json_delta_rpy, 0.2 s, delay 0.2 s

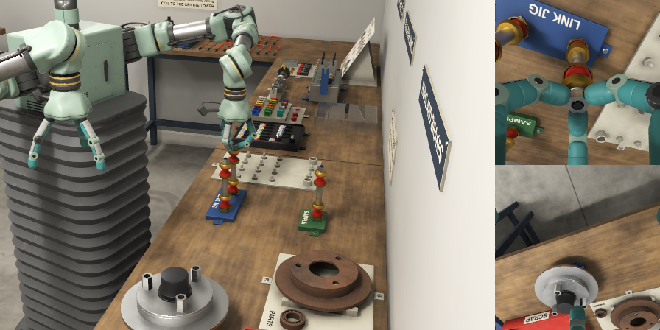R 383 -369 284, 0 0 -100, 55 84 0, 142, tips 0 -82 147, 71 41 147, -71 41 147. L 490 131 152, 0 0 -100, -92 40 0, 14, tips 0 16 133, 13 -8 132, -13 -7 133. Base. Camera 1246 -1190 776, -43 81 -40, 87 49 3

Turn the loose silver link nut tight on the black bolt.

{"left": {"grip": 0.00}}
